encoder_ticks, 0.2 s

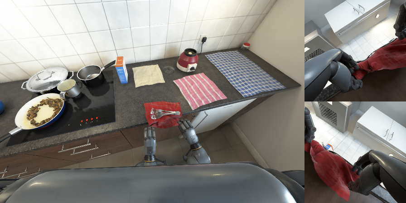R joints -34 14 -18 86 -9 55 12, 383 -195 867, 86 35 -38, 36 14 92, 29, tips 16 24 123, 26 70 125, 6 70 125, -15 70 121. L joints -2 18 -76 69 -107 -89 131, 345 -4 866, 93 3 -37, -37 -1 -93, 28, tips 17 -25 124, 26 -69 125, 6 -69 125, -15 -70 121. Torso joints 776. Base. Head -2 55. Camera 122 -3 1520, 57 -2 -82, -3 -100 0
1666,2206,1845,3031,1945,2671,2186,29,16,24,123,26,70,125,6,70,125,-15,70,121,2027,2250,1185,2831,825,1041,3536,28,17,-25,124,26,-69,125,6,-69,125,-15,-70,121,776,0,0,2048,2026,2675

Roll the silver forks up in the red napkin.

1627,2221,1848,3087,1933,2628,2201,29,17,25,123,26,70,125,6,70,125,-15,71,121,2007,2272,1180,2890,841,1063,3498,30,17,-24,124,26,-70,125,6,-71,124,-15,-70,121,776,0,0,2048,2027,2675
